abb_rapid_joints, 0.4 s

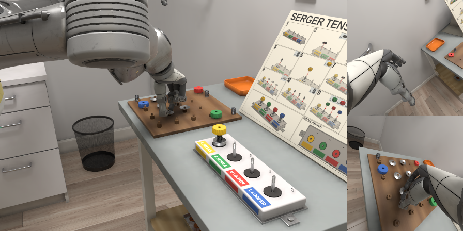R joints 91 59 -99 128 53 -39 56, 561 -46 839, 0 0 -100, 62 79 0, 8, tips 17 33 122, 18 68 124, 7 47 74, -11 44 66. L joints 62 77 -23 123 79 -98 55, 584 339 1087, 0 0 -100, -100 0 0, 104, tips 9 10 133, 25 -112 135, 6 -113 135, -11 -113 131. Torso joints 572. Base. Camera 381 -900 1222, 20 89 -41, 97 -24 -4
T_ROB_R: MoveAbsJ [91.2,58.5,-99.2,128.2,53.0,-39.0,56.3], vmax, fine, tool0;
T_ROB_R: g_MoveTo 8.1;
T_ROB_R: Set_thumb [16.9,33.3,122.1];
T_ROB_R: Set_index [18.3,68.3,123.5];
T_ROB_R: Set_middle [7.3,46.9,74.3];
T_ROB_R: Set_ring [-10.6,43.6,65.9];
T_ROB_L: MoveAbsJ [62.0,77.2,-23.2,123.2,78.5,-97.9,54.9], vmax, fine, tool0;
T_ROB_L: g_MoveTo 103.7;
T_ROB_L: Set_thumb [8.8,10.0,133.1];
T_ROB_L: Set_index [24.9,-112.4,134.9];
T_ROB_L: Set_middle [6.5,-112.6,135.3];
T_ROB_L: Set_ring [-11.3,-113.3,131.3];
Set_torso [571.6];
Set_base [0.0,0.0,0.0];

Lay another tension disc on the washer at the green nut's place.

T_ROB_R: MoveAbsJ [93.4,59.5,-98.9,128.8,56.2,-39.0,55.1], vmax, fine, tool0;
T_ROB_R: g_MoveTo 0.0;
T_ROB_R: Set_thumb [16.8,38.2,120.9];
T_ROB_R: Set_index [19.0,64.0,122.2];
T_ROB_R: Set_middle [7.2,47.0,70.4];
T_ROB_R: Set_ring [-10.6,44.6,63.0];
Set_base [0.1,-0.1,0.0];
